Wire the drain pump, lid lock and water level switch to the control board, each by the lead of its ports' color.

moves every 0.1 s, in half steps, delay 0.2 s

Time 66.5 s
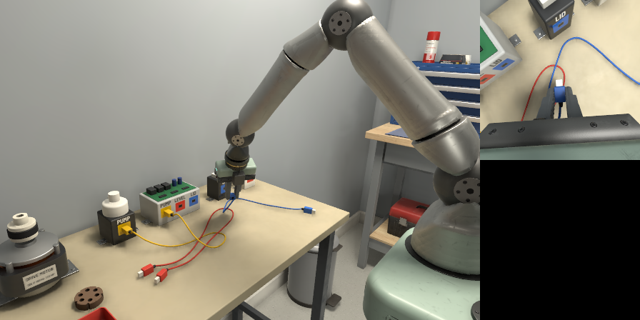C519 R494609482488595531593499537017e554488431

R436522498499464502500
R448526501500486500500
R466524503500496500500
R482516506
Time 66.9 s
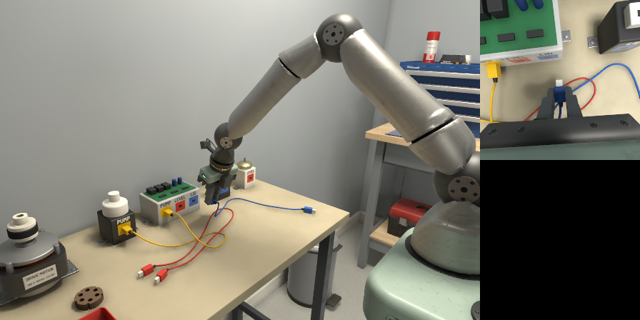C519 R479613480476595522569500573017e553496441

R493508504
hold
hold
hold
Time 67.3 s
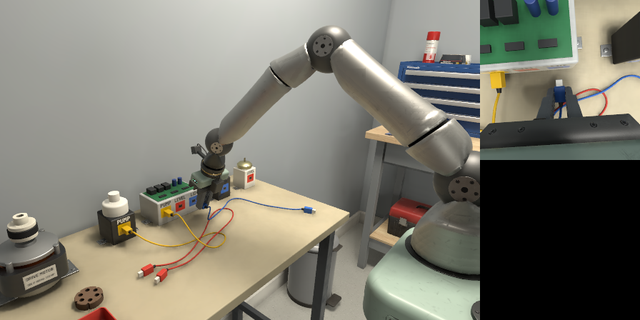C519 R473617481476595522567500574017e549500443

R496498507498498499500
R490496514
R488498515
R489500512
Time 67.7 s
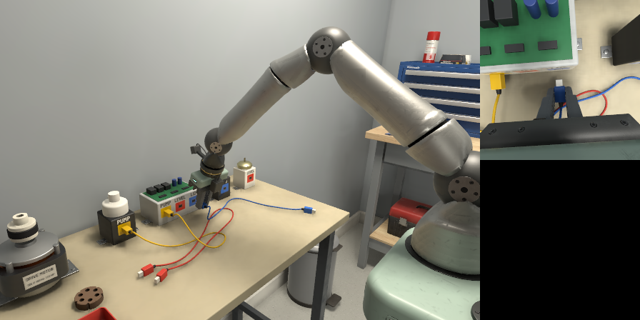C519 R473617482476595521567500575017e549501444

R489500510
R489500510
R489500510
R489500510
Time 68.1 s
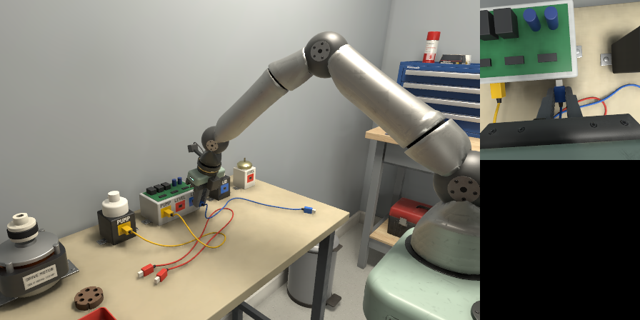C519 R470617484476595521567500575017e549503446

R484500514
R481500518502498501500
R480500520
R478500521
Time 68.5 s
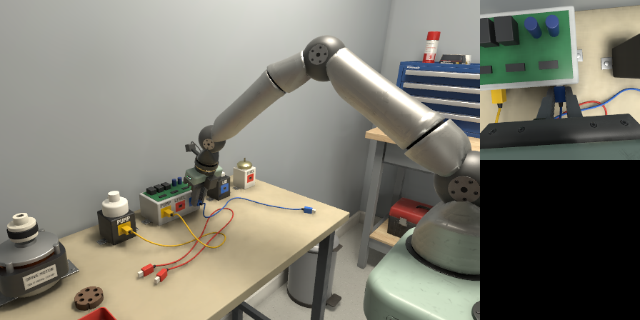C519 R469617485478595520566500575017e548505447

R486500513
R492500508
R497500503
R500500500
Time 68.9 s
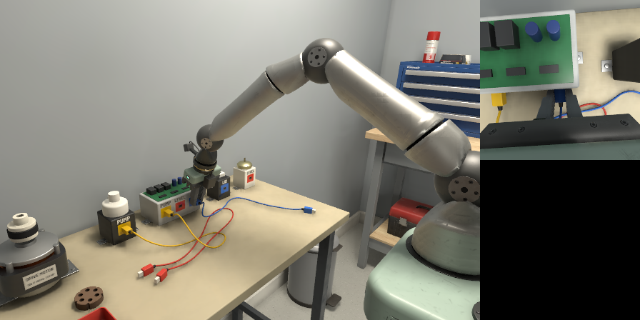C519 R468617486478595520566500575017e548507448

R502500501
hold
hold
R502500501500502500513
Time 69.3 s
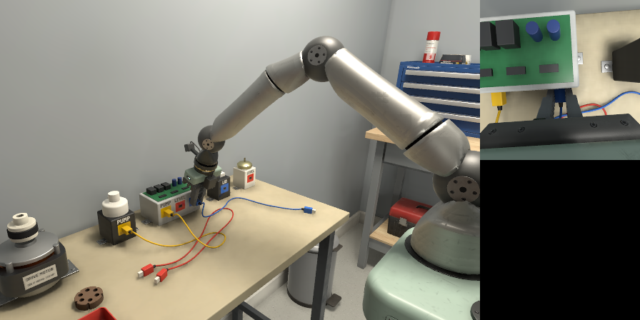C519 R468617486476595521566500575017e548506447

hold
hold
R499498498
R501494496
R506484493
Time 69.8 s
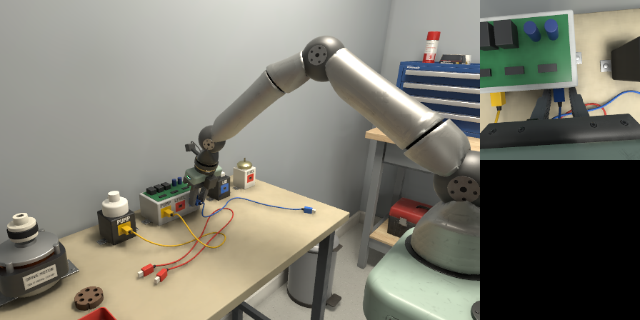C519 R468617486476595521567500575030e548505447

R519470492
R536460491501504498500
R553460493503520497500
R566468499504542493500
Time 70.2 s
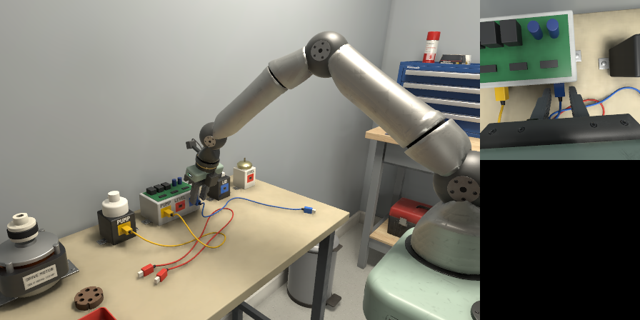C519 R470613485476595521567500575030e550502446

R574478503505558489500e499466448
R577484506505570487500e492478452
R579488506504576485492
R580492509502576484500
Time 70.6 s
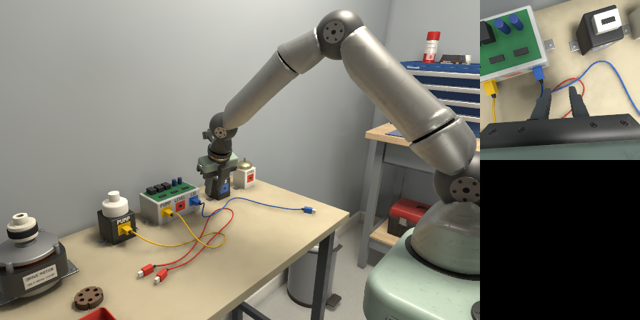C519 R484606485488595529585494553030e553492436

R580496511500576484500
R580498509498578485500
R578500508496578484500
R578502510493576486500
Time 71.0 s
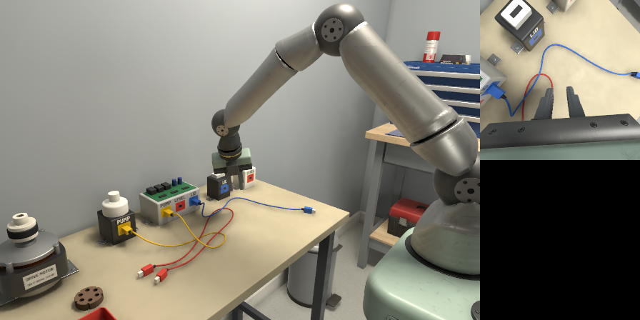C519 R502604486517594529599483498022e550491430

R577504512491574487500
R580506511488576489500
R578506510488576491500
R578508510486576490500
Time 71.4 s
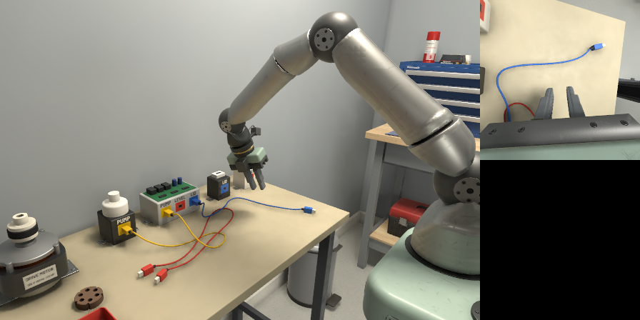C519 R519604488538592508579472445022e549495435

R576510512485576494500
R576514512485576496500e540514562
R576516512486574498500e548512562
R574518511485574500500
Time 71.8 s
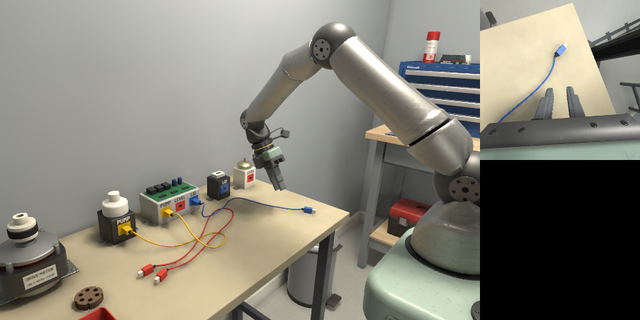C519 R536606491539589475533461414022e553499446

R568524510487568503500
R560528509489556503500
R544528507493536502500
R524524504498516501500
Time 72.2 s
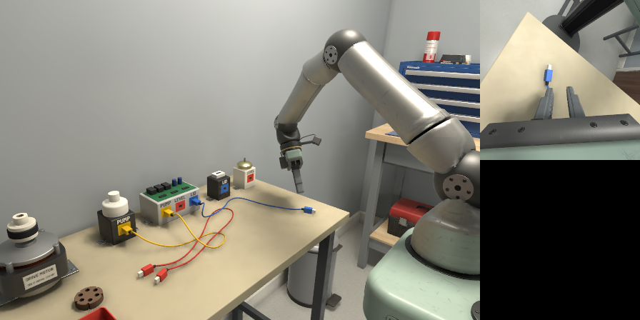C519 R553610493517584449483451414022e564501458

R508516502
R502506501
hold
R500500500
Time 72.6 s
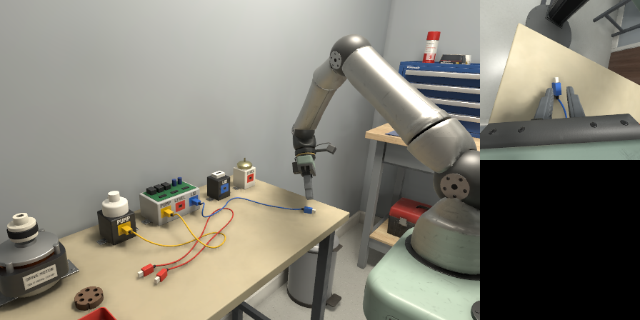C519 R559615494506583444469448420022e568504463

hold
hold
R501516498
R499530496500502500500
R499530496
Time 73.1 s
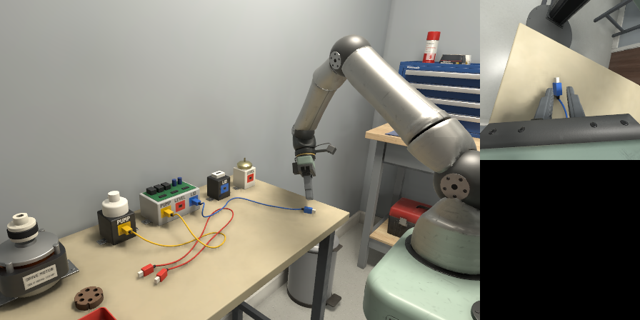C519 R559616494506583444470448420022e568504463

R501524498
R500518500
R498512499
R497506495
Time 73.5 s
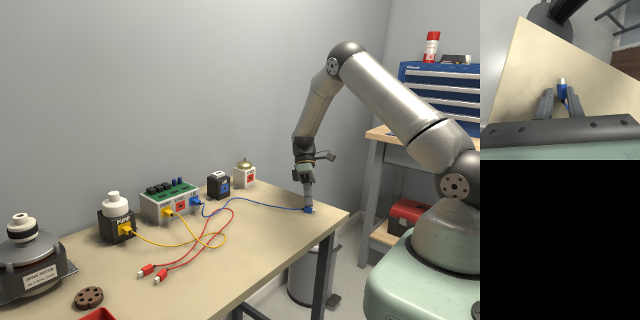C519 R559622494506583444469448420022e567507465

R495504488
R494504484
R493506486502500499500
R496506491512500495500
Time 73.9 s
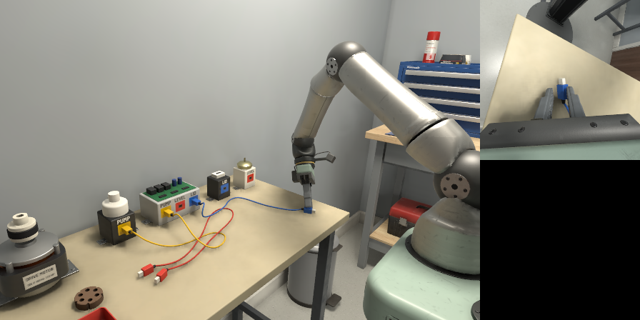C519 R558622492506582444469448420022e567508465

R498504493520500493500
R497504495525500490500
R499502498528500489497
R499502498532500488500
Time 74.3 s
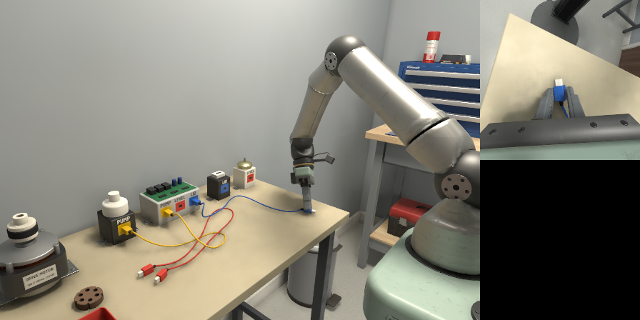C519 R558623490509587452467457416022e565504461

R501502498535500486500
R499506498535500486497
R498508499532498488500
R498510499523498490500
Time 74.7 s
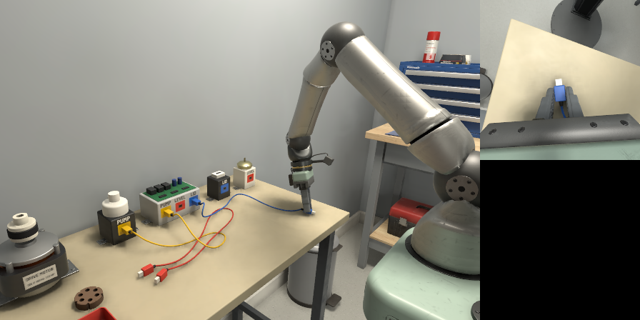C519 R557624490518595475464482408018e559498451

R500512500516500494500
R500510500
R500508500502500501496
R500508500500500500509
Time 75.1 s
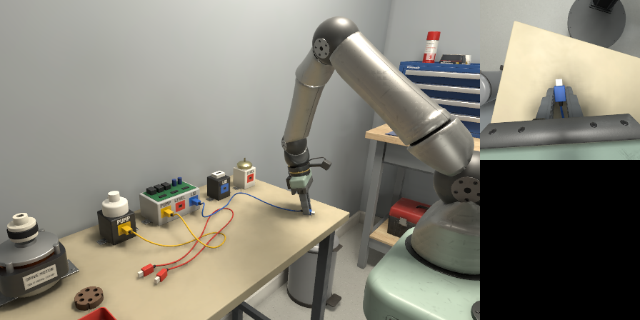C519 R557625490524597491464500407018e552496441

hold
hold
hold
hold
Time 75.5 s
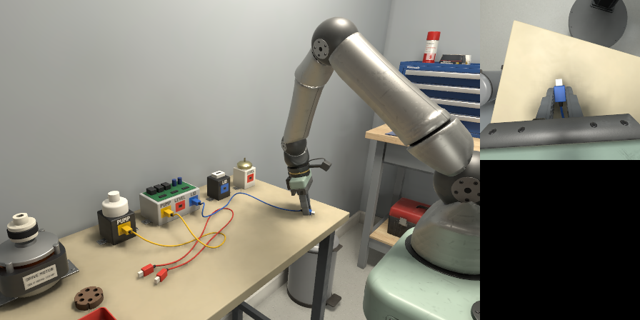C519 R557625490524597491464501407018e552496441

R502500501498500499490
R500492500
R498476499500496500500
R491460502500490500500
R478458505500468500500
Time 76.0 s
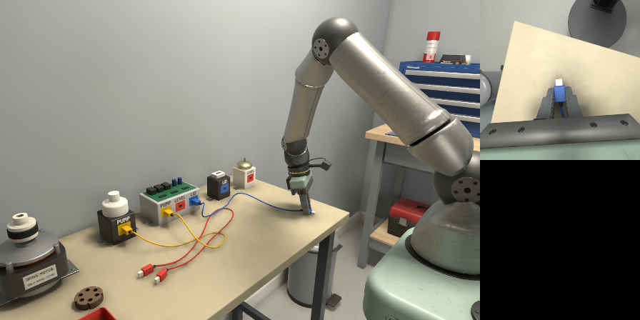C519 R557625490524597491464500407017e552496441

R465462507501446498500
R457468507499430498500
R452474510499422498500e510482484
R449480513501422498500e511484488
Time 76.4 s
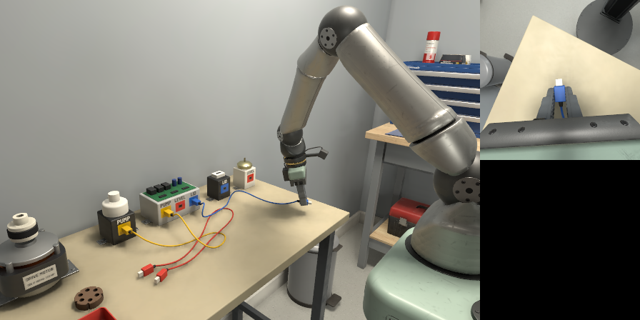C519 R552616490526597497487501401017e554491435

R449484513500422500500e507488487
R447488511500420500500e507490489
R447490511502420501500e509490496
R447492513502422501500e512492503
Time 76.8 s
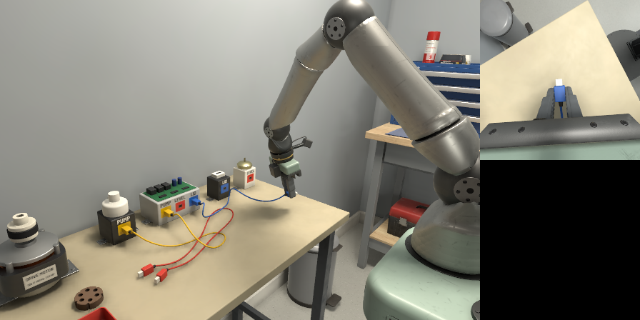C519 R541611493524596512546500411017e556488432

R447496513500422500500e514496510
R447496513500420500500e517498515
R445498514502420501500e519498522
R445500514502422501500e522500533
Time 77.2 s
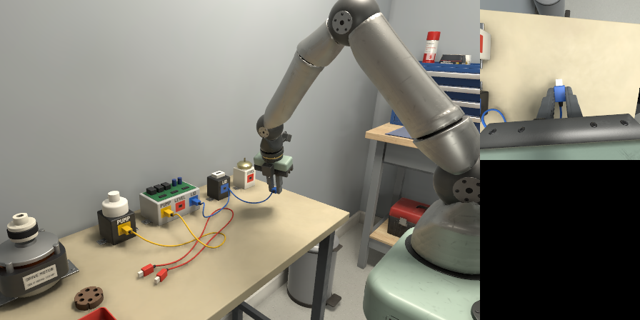C519 R530610496513596525589500454017e558486432

R446502515502422501500
R446504515502420501500
R446508515500420500500
R448510515500424500500
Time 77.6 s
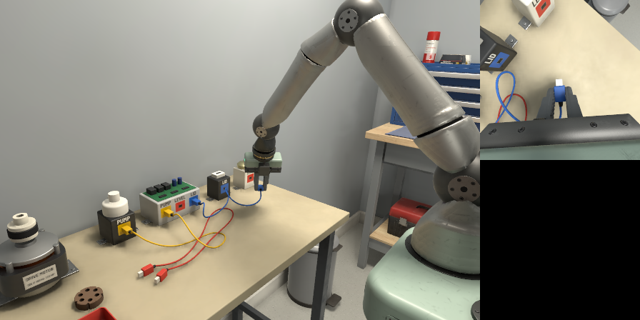C519 R517609499496596529599500514017e563486439

R450514516501432502500
R450520518499454502500
R449526522500476500500
R460526518500490500500
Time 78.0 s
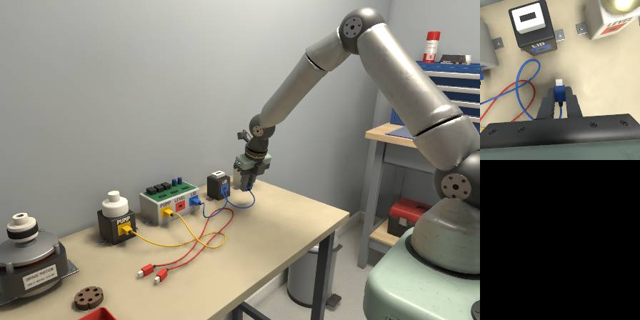C519 R506612502480595523575500566017e569491452

R476522512
R490512506
R498504501
hold
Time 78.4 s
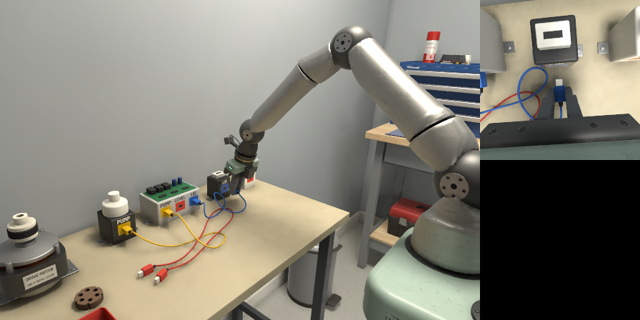C519 R497617506478595520568500574017e566500459

hold
R495500505500498500500
R489498512500496500500
R488500513
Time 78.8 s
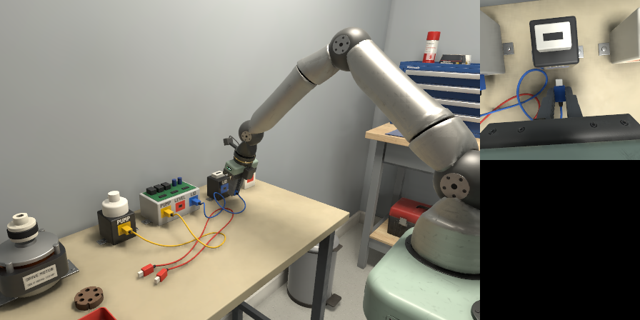C519 R497617506478595520568500574017e566500459

R489500512
R487498509
R490500508
R489500510
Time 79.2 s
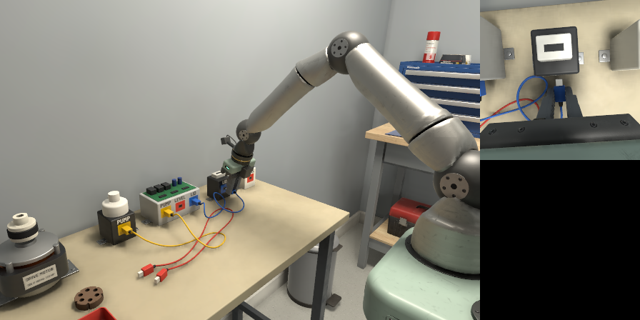C519 R494617509477595520566500575017e565502460

R489500512
R484500514
R483500516
R480502520
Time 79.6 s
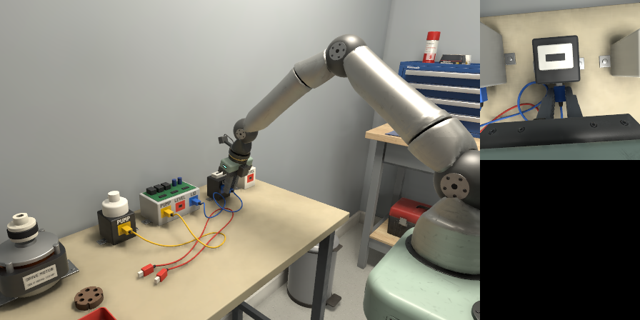C519 R492617511478596519566500575017e565504461

R481502518
R486502513
R492502508
R497502503
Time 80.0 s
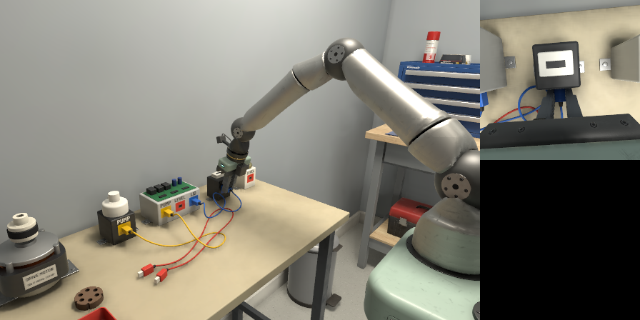C519 R491617512479596518567500574017e564506462

R500500500
R500500500
hold
R500500500
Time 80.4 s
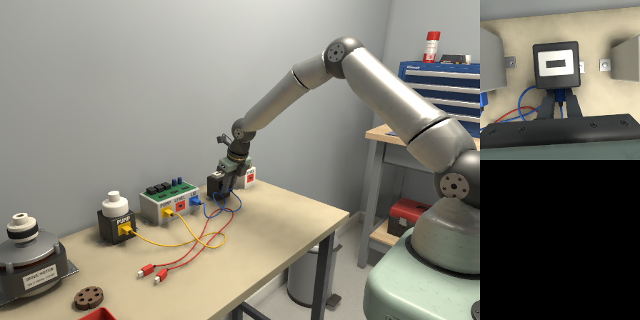C519 R491617512478596519566500575017e564505462

hold
R500500500500500500513
hold
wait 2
R502498499
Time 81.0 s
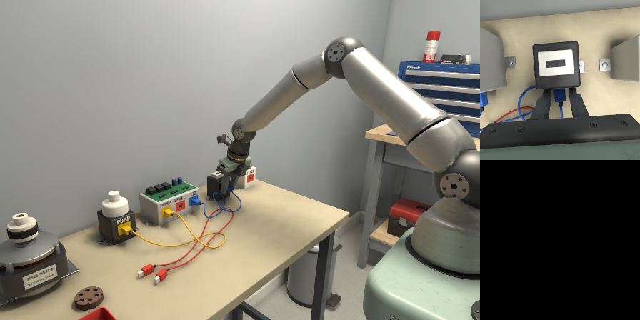C519 R491617512478596520567500575030e564505461

R506484493
R508468484
R499458456499494502500
R484456428497486503500
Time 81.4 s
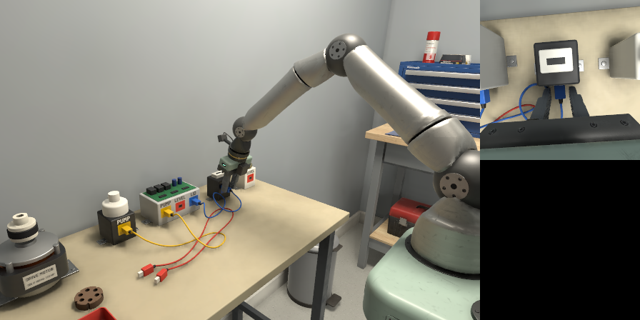C519 R492615510478595520566500575030e565503461

R470464409493472504500e525472490
R462476401488458507500
R458486400485452509500
R455490397483450508492
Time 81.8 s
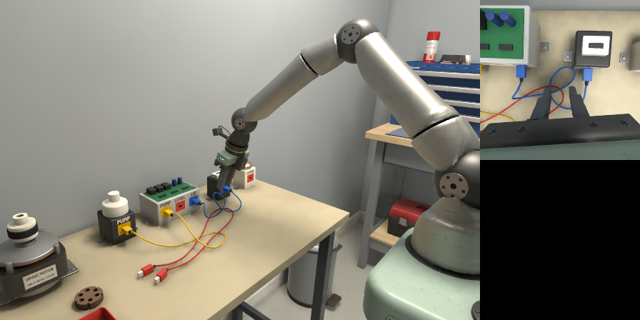C519 R488606494472595512554505584030e569496456

R452494399483448508500
R452498400482448506500
R450500400481448503500
R450504400481448501500
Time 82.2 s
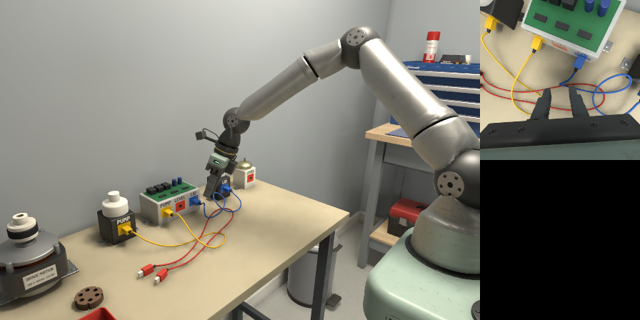C519 R478604471466593488517518597030e572499462

R450506400481448501500
R448508399482448499500e440576507
R449510402483450495500e427582493
R449514402483450493500
